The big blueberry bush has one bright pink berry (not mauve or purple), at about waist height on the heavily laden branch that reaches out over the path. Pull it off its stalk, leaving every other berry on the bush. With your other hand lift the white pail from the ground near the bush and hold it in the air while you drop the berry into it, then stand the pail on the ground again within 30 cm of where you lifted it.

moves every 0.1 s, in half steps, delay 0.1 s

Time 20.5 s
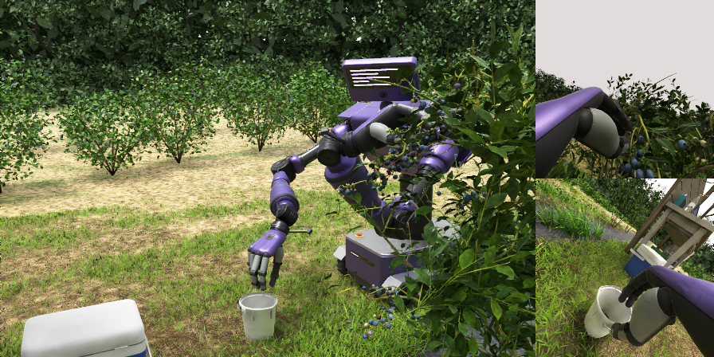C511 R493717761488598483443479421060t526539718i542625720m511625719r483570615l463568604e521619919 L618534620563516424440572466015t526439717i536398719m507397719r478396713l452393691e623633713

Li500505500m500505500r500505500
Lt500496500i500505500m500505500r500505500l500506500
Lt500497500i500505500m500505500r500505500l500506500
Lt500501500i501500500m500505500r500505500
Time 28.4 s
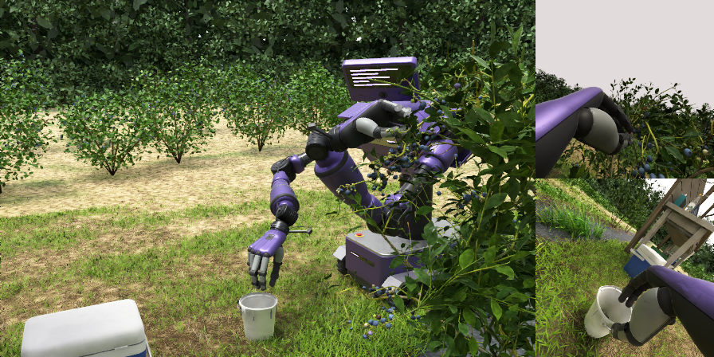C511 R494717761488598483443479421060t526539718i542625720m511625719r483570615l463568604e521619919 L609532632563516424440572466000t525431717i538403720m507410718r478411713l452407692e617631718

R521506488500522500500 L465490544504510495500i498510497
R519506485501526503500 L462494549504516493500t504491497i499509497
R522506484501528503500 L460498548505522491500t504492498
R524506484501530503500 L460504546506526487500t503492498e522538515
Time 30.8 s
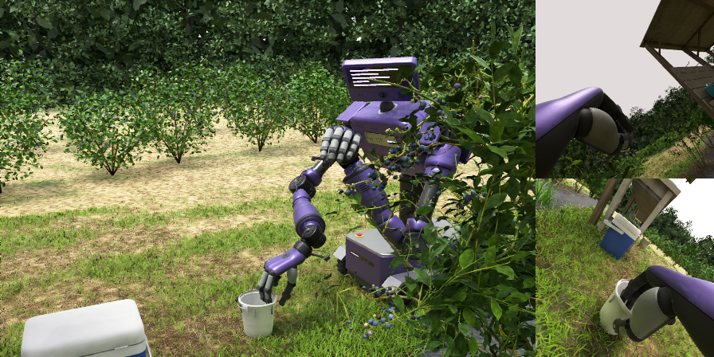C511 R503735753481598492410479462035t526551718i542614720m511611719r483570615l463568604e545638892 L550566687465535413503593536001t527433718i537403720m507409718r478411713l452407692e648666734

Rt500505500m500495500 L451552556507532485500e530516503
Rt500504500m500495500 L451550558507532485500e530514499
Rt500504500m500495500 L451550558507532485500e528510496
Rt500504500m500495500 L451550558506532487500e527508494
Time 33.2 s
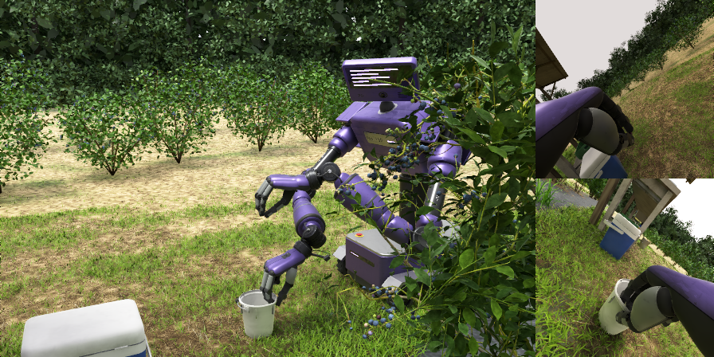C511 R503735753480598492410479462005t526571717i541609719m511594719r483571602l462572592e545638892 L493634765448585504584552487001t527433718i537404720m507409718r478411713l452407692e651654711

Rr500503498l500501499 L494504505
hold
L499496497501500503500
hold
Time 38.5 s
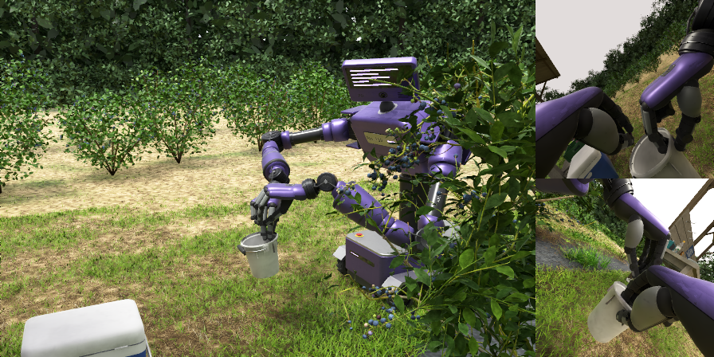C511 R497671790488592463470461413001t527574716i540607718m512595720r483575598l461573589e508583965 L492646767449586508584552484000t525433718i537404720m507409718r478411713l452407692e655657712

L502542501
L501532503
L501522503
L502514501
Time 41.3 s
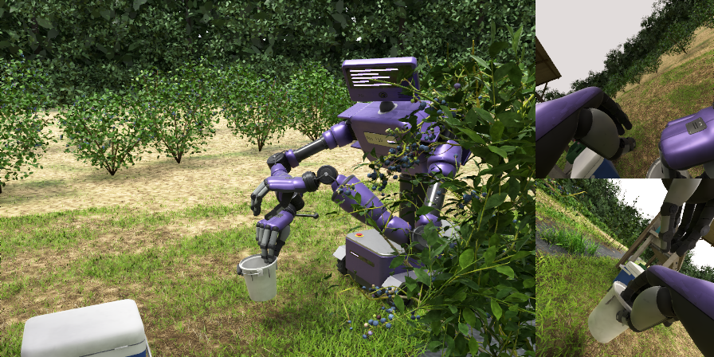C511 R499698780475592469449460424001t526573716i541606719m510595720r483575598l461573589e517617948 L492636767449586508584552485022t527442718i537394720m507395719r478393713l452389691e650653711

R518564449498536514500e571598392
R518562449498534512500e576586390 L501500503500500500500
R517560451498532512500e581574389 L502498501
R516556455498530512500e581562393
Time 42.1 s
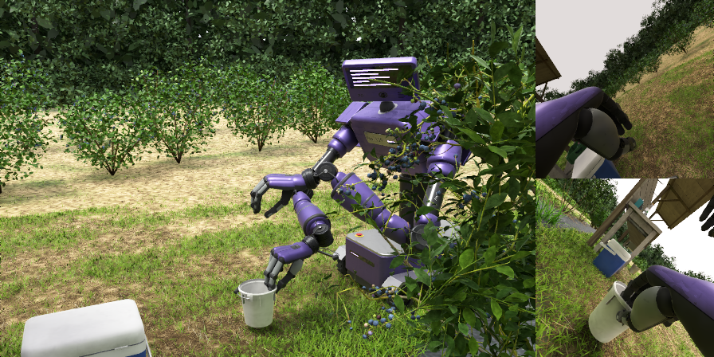C511 R503725762454588485425453453001t526573716i541606719m510595720r483575598l461573589e545646907 L492634767449586508584551485022t527442718i537394720m507395719r478393713l452389691e649652711

R503536497
R502526501
R499518502t500516494i499495498m499484491
Rt500505498i500498499m500494497
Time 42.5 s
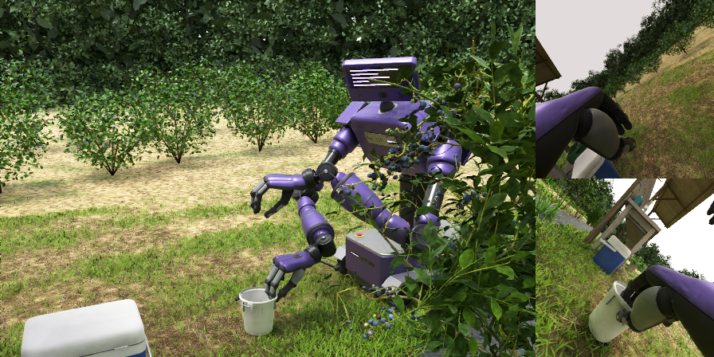C511 R504734760452587486425452455001t526573716i541606719m510595720r483575598l461573589e550649903 L492634767449586508584551485022t527442718i537394720m507395719r478393713l452389691e649652711

R502500501500500500500t500499500i500501500m500501500l500500501
Rt500498500i500502500m500502500l500500501
Rt500497500i500504500m500503499l501500500
Rt500496500i500504500m500503499l501500499
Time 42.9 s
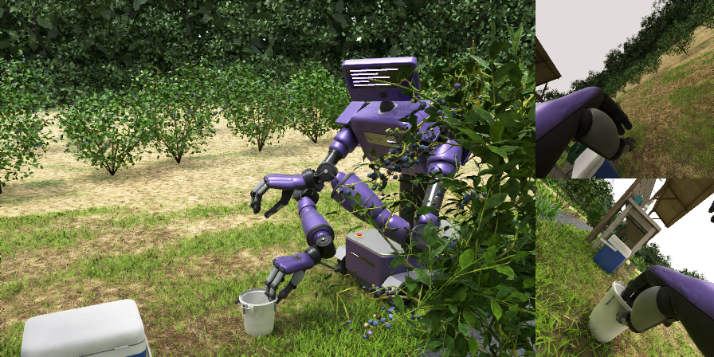C511 R504735761453587486425452455005t526571717i541608719m510597721r482575598l461573589e551650903 L492634767449586508584551485022t527442718i537394720m507395719r478393713l452389691e649652711

Rt500482500i500512500m500516499r500499503l501497506
Rt500475501i501520501m500522500r500496511l500498506
Rt500478501i501517501m500519500r500498507l502497510
Rt500488501i500508501r500499504l501499506
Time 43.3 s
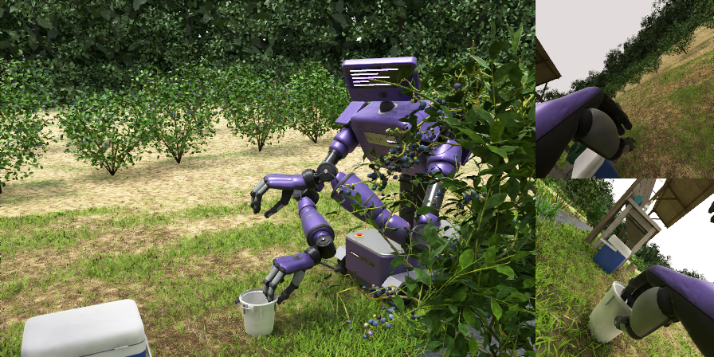C511 R504735761453587486425452455038t526554717i541622719m510613719r483573603l461571594e551650903 L492634767449586508584551485022t527442718i537394720m507395719r478393713l452389691e649652711

Ri500499500r500500504l500501505
Ri500495500m501501500l500500503
Ri500494500r500500504
Ri500495500r500500504l501499502
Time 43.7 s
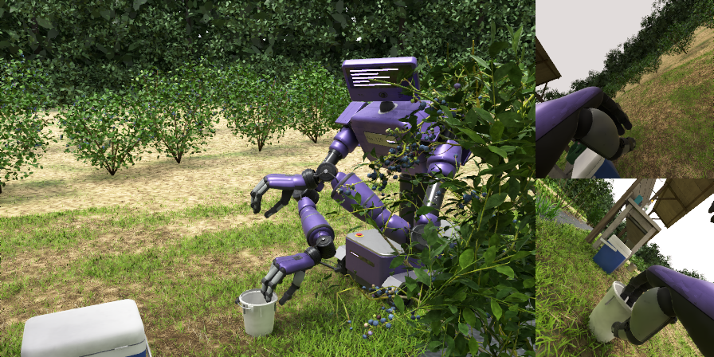C511 R504735761453587486425452455057t526542718i542628719m511623719r483572610l461570601e551650903 L492634767449586508584551485022t527442718i537394720m507395719r478393713l452389691e649652711

R500494500
R500480500r500499503l501499502
R500462500e487490500
R502440501e480482502
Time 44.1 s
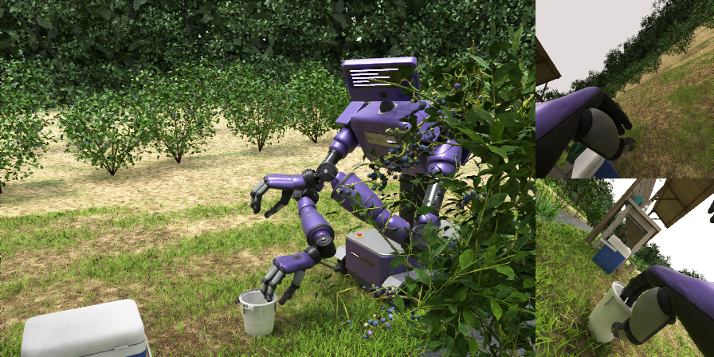C511 R504734761452587486425452455055t526541718i542623719m511623719r483571614l462569604e550650904 L492634767449586508584551485022t527442718i537394720m507395719r478393713l452389691e649653711

R501428503e477480506
R506412508e476480511
R514408521e473482521
R530420545e474490538
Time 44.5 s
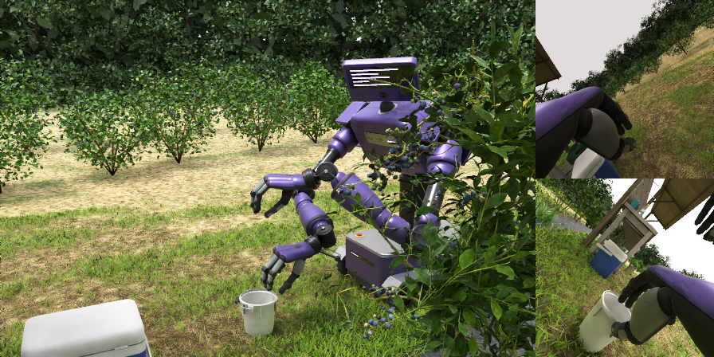C511 R504719761452587485425451455055t526541718i542623719m511623719r483570615l462568604e544645907 L492634767449586508584551485022t527442718i537394720m507395719r478393713l452389691e649653711

R541438565e480500550
R545456571e486506550
R541464563e491506541
R533472550e496504528
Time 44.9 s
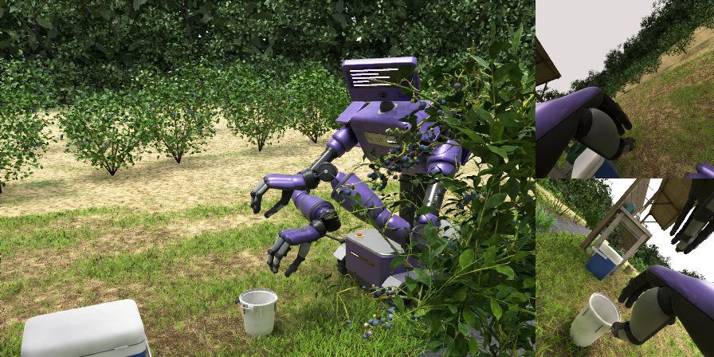C511 R512705773453587484425451455055t526542718i542623719m511623719r483570615l462568604e539644918 L492634767449586508584552484022t527442718i537394720m507395719r478393713l452389691e649653711

R524480537e499502516
R513490519
R505496506
hold
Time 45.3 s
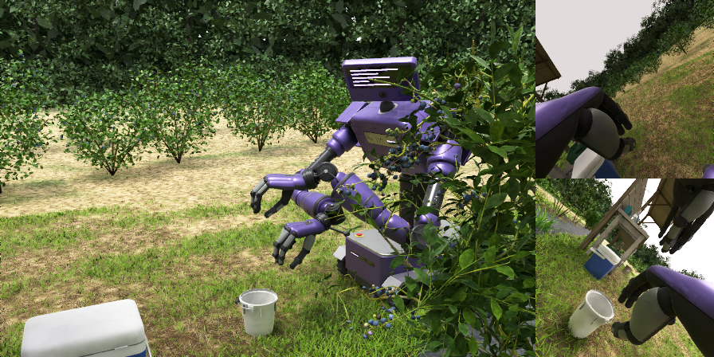C511 R518700781452586484425451455055t526542718i542623719m511623719r483570615l462568604e537644924 L492634767449586508584552484022t527442718i537394720m507395719r478393713l452389691e649652711

hold
hold
R502498501
hold
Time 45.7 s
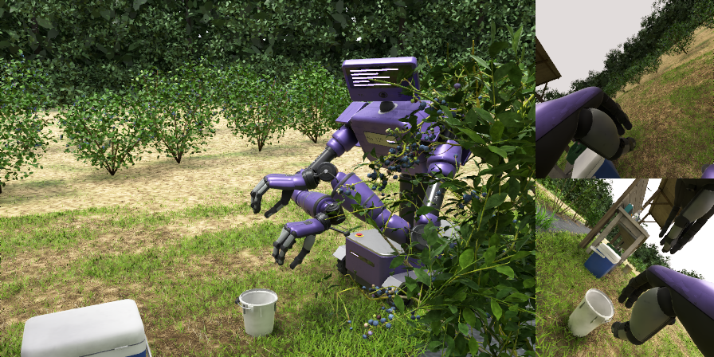C511 R518700781453587486425452455055t526542718i542623719m511623719r483570615l462568604e538644923 L492634767449586508584551485022t527442718i537394720m507395719r478393713l452389691e649652711

hold
hold
hold
hold
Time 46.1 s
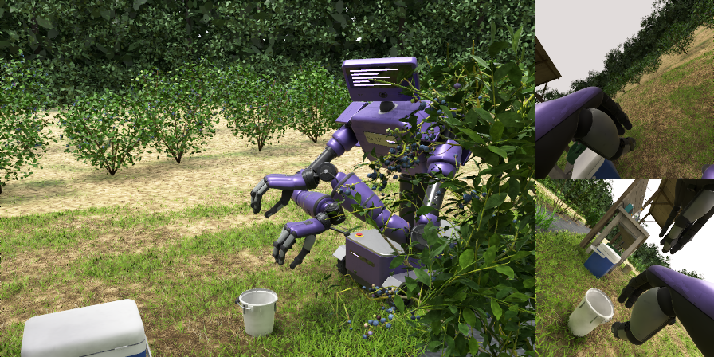C511 R518700782453587486425452455055t526542718i542623719m511623719r483570615l462568604e538644923 L492634767449586508584551485022t527442718i537394720m507395719r478393713l452389691e649652711

hold
hold
hold
hold
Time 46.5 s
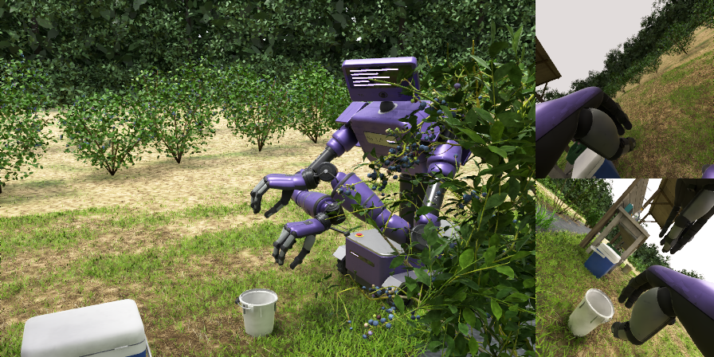C511 R518700782453587486425452455055t526542718i542623719m511623719r483570615l462568604e538644923 L492634767449586508584551485022t527442718i537394720m507395719r478393713l452389691e649652711

done
